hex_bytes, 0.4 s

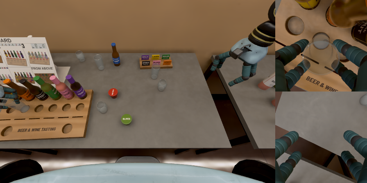R 331 344 300, -10 99 -5, -49 -1 87, 66, tips 18 -41 131, 19 41 131, -19 41 131, -19 -41 131. L -626 526 278, -9 99 14, 84 0 54, 33, tips 19 25 131, 19 -25 131, -19 -25 131, -19 24 131. Base. Head 0 57. Camera 1469, 0 84 54, 100 0 0

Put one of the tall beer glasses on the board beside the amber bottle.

80080080080080080068F8008008008008008008008008008008008007F17FE846800800800D5480285380F80078381C800775826800887826800800800800800
